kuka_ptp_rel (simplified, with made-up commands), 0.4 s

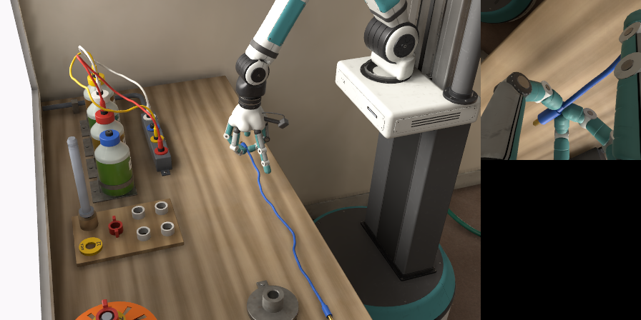R joints -7 22 125 2 28 7, 499 56 48, 8 2 -100, 100 -4 7, 6, tips 0 -11 132, 100 -32 140, 6 7 131, -7 11 132, -95 -31 142. Torso joints 640. Base. Camera 909 1335 998, -24 -77 -59, -95 30 0

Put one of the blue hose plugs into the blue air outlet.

PTP_REL {A1 5.43, A2 -7.39, A3 2.13, A4 12.26, A5 -0.96, A6 -3.94}
GRIP(0.0)
SET_little({little_x 3.1, little_y 0.9, little_z 1.7})
